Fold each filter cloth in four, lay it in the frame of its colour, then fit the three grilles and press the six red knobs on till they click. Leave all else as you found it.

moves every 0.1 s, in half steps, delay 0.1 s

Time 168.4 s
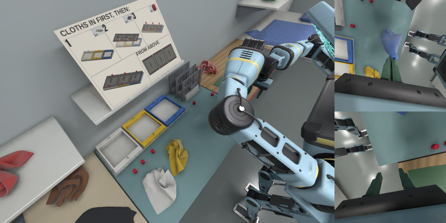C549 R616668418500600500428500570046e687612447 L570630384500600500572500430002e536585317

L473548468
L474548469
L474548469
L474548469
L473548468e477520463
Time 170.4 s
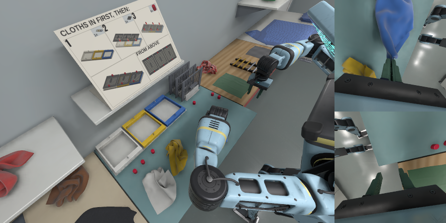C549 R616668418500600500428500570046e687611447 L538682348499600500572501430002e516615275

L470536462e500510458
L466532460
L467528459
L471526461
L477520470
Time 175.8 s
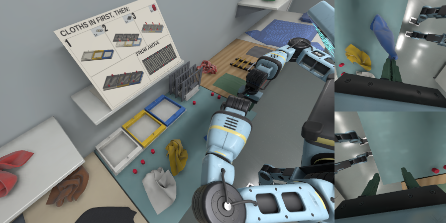C549 R597673400499600500428499569061e661612443 L549651335500600500572500431002e518600264

L546448498
L548448498
L548448498
L546452498500500500500
L541464498
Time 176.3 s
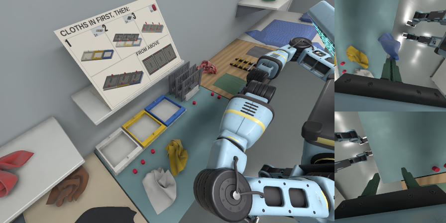C549 R598673400499600500428500569061e662612443 L562636335500600500572500431002e520592270

L535480499
R500500500 L524506501e507486515
L515530502
L508548502
L505558504
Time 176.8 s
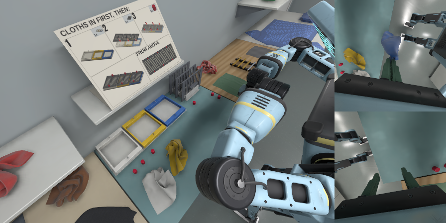C549 R598673400499600500428500569061e662612443 L570637335500600500572500431002e521587274

L504562502
L504562502
L503560505
L501558506e495524515
L496556509e496520512
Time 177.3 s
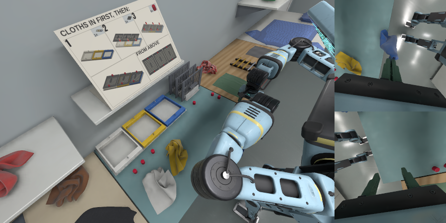C549 R598673400499600500428500569061e662612443 L571655336500600500572500431002e518596279

L491552512
L483546518
L478542521
L475538525
L474538526
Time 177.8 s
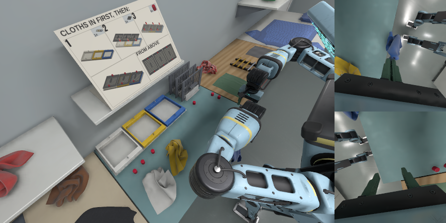C549 R598673400499600500428500569061e662612443 L566668341500600500572500431002e517603282

L474538526
L472538527
L472536527
L472536527
L472536527
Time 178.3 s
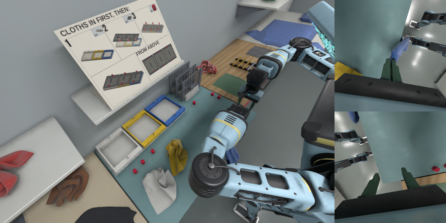C549 R598673400499600500428500569061e662612443 L559677348500600500572500431002e517609284

L472536527e500512512
L471530530
L470524531
L466518533
L463512535502498499500
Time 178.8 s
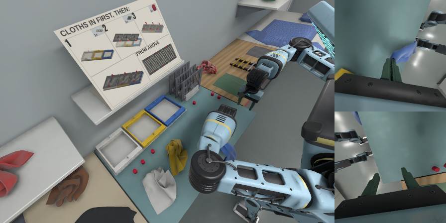C549 R598673400499600500428500569061e662612443 L551686356500600500572500431002e517613288

L464508537
L462508538
L462508538
L462508538e506500525
L462508538
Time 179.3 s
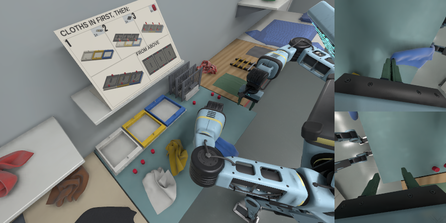C549 R598673400499600500428500569061e662612443 L540688366501600500572500431002e518616293

L461506536
L461508536
L462508538
L461508539
L462508538
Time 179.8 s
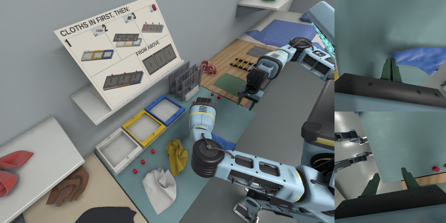C549 R598673400499600500428500569061e662612443 L530691376500600500572500431002e520618300

L462508538e514504534
L461506539
L461506539
L464510537
L464508537
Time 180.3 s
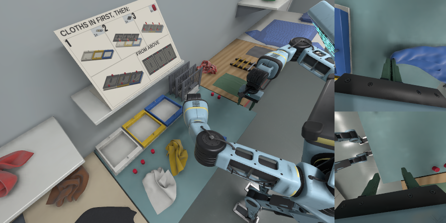C549 R598673400499600500428500569061e662612443 L518693387500600500572500431002e525621312

L465506534
L474504526500500500500
L483504518
L487502510
hold
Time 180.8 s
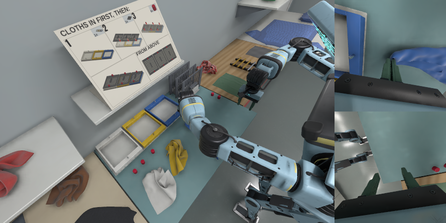C549 R598673400499600500428500569061e662612443 L512694393500600500572499431002e530624320

L498500501
hold
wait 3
R497500499500502500500
R492502495500508500500
R486504490502514499497
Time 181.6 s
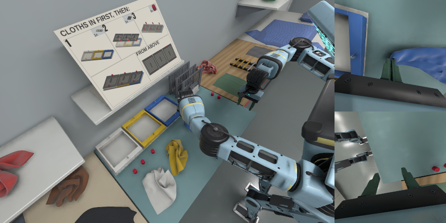C549 R598673400499600500429500570061e662612443 L512694393500600500572500431002e530624320

R478508483502520499500
R470510479500528500500
R465512477500532500500
R464510476500534500496
R463512474500536500500
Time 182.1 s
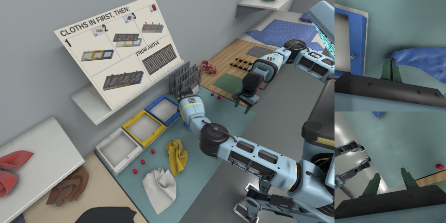C549 R591675396500600500445500584058e654614440 L511694393500600500572500431002e530624320

R463512474501536502500
R463512474501534502500e461502479
R464512476500534500496e459500476
R464512476500536500500
R463512474500536500500
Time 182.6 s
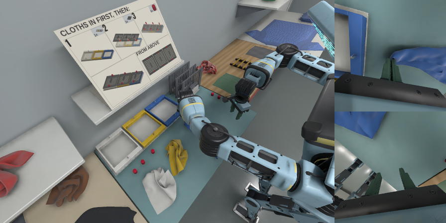C549 R581679389500600500476500597050e643615435 L511695393500600500572500431002e530624320

R463512474500534500500
R463510474501534502496
R463512474501536502500
R463512474500536500500
R464512476500534500500
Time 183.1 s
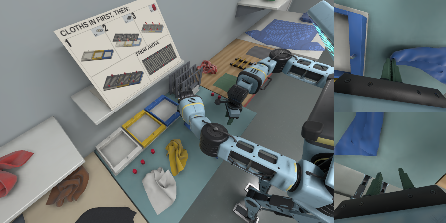C549 R570682381500600500513500599046e630618425 L511694393500600500572500431002e530624320

R464512476501534502495
R463512474501536502500e467504466
R461512475500536500500e469502465
R461510475500534500500
R464512476500534500496
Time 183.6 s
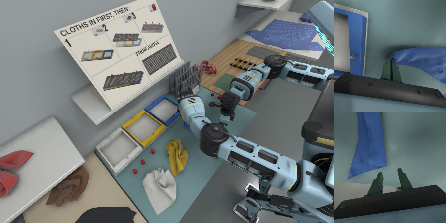C549 R561685375500600500542499591041e623620418 L511694393500600500572500431002e530624320

R466510476501532502500
R467510478501530502500
R475508483501524502500
R484506489500516500500
R491502494498508501500
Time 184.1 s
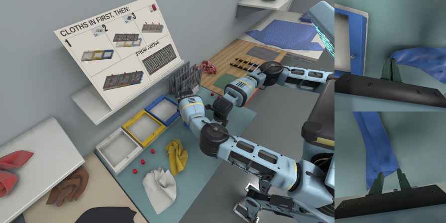C549 R552688368501600501566499575037e616623409 L511694393500600500572500431002e530624320

R495500496498504501500
hold
hold
hold
hold
R498502501500500500497
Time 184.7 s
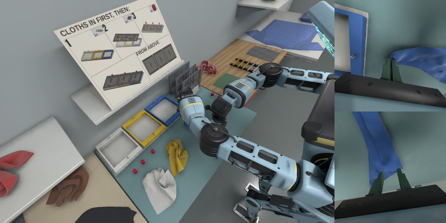C549 R550688367500600500570500572037e616623407 L511694393500600500572500431002e530624320

R496506498
R493510493500500500491
R490514487
R486520485501500502492
R484522486
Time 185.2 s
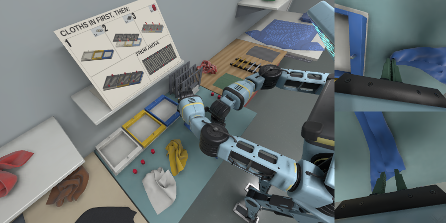C549 R548692365500600500570500572017e614625404 L511694393500600500572500431002e530624320

R486522485
R491522489
R494524494
R497522499
R500520500
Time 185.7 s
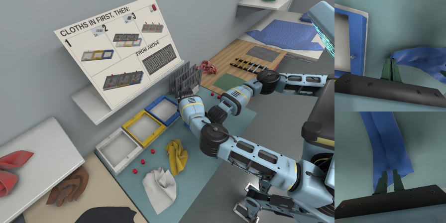C549 R546697363500600500570500572017e612628400 L511694393500600500572500431002e530624320

R500514500e497500495
R499510498
R499506498
hold
hold
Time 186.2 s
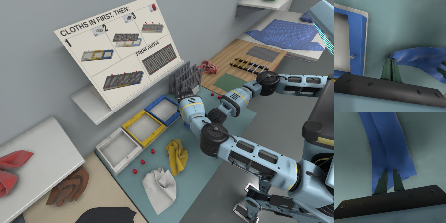C549 R546700363500600500570500572017e612630399 L511695393500600500572500431002e530624320

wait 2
R501502502
R501504502
R500506500
hold
R500504500
R500504500
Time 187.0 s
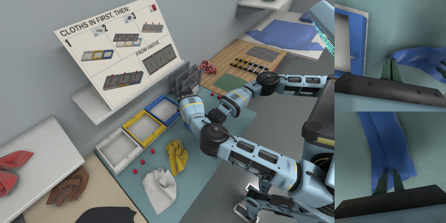C549 R546701363500600500570500572017e612630399 L511694393500600500572500431002e530624320

R500504500
R500504500
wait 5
R501504502500498500506
R502504503
R504504507500500500507
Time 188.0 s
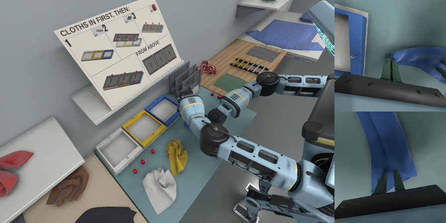C549 R546702363500600500569500572022e612630399 L512694393500600500572500431002e530624320

R506504506
R506504506500500500506
R506504506
R506502506500500500507
R506504506
